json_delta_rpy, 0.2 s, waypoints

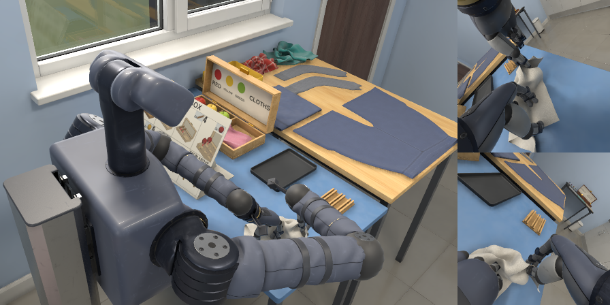R 597 -48 72, 0 0 -100, 99 14 0, 0, tips 14 35 125, 24 48 125, 6 49 126, -10 43 56, -22 42 51. L 501 11 15, 3 -1 -100, -98 17 -3, 39, tips 15 -20 124, 24 -74 126, 6 -74 126, -10 -40 66, -21 -39 60. Base. Camera -243 -606 1061, 53 60 -60, 78 -63 7

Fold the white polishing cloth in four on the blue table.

{"right": {"position": {"x": -0.3, "y": 0.1, "z": -1.8}, "thumb": {"thumb_x": 5.3, "thumb_y": 36.5, "thumb_z": -18.0}, "index": {"index_x": -5.9, "index_y": -17.0, "index_z": -9.1}, "middle": {"middle_x": -2.0, "middle_y": -17.2, "middle_z": -11.3}, "ring": {"ring_x": -0.1, "ring_y": 0.3, "ring_z": -0.1}, "little": {"little_x": 0.5, "little_y": -0.2, "little_z": 0.2}}, "left": {"position": {"x": -0.1, "y": 0.4, "z": -4.4}, "rotation": {"roll": 0.0, "pitch": -0.2, "yaw": 0.1}, "grip": 0.40, "thumb": {"thumb_x": 3.0, "thumb_y": -1.0, "thumb_z": 1.0}, "index": {"index_x": 0.0, "index_y": -0.1, "index_z": 0.0}, "ring": {"ring_x": 0.0, "ring_y": -0.1, "ring_z": -0.2}, "little": {"little_x": 0.0, "little_y": 0.0, "little_z": -0.1}}}
